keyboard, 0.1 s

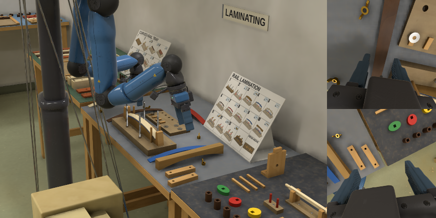R 86 683 1618, 24 96 -12, 22 -17 -96, 94. L -129 860 2322, 0 100 0, 52 0 -86, 47. Base. Camera 935, 0 36 93, 100 -1 0

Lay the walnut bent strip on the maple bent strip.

L> a2 f13 s1
